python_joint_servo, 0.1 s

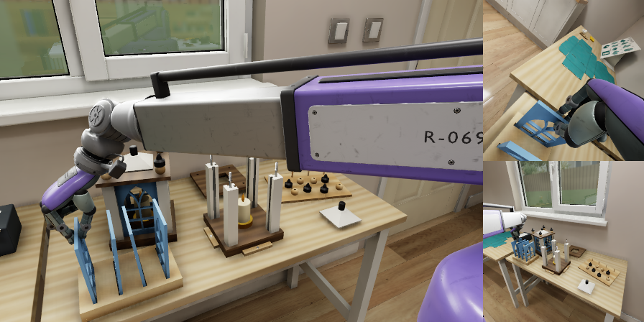R joints -38 80 222 32 -63 -66, 570 533 161, 0 -4 -100, -7 100 -4, 0, tips 15 40 122, 24 55 121, 4 55 122, -8 28 70, -16 29 62. Torso joints 708. Base. Camera 20 427 550, 82 -35 -44, -38 -92 1
arm.servo_j([-0.669, 1.397, 0.222, 0.562, -1.095, -1.153])
arm.gripper.move(0.000)
arm.move_thumb(0.015, 0.040, 0.122)
arm.move_index(0.024, 0.055, 0.121)
arm.move_middle(0.004, 0.055, 0.122)
arm.move_ring(-0.008, 0.028, 0.070)
arm.move_little(-0.016, 0.029, 0.062)
torso.move(0.708)
base.move(0.000, 0.000, 0.000)

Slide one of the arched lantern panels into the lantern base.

arm.servo_j([-0.670, 1.422, 0.219, 0.555, -1.115, -1.137])
arm.move_thumb(0.019, 0.063, 0.110)
arm.move_index(0.021, 0.044, 0.117)
arm.move_middle(0.005, 0.042, 0.116)
arm.move_ring(-0.008, 0.028, 0.067)
arm.move_little(-0.015, 0.029, 0.064)
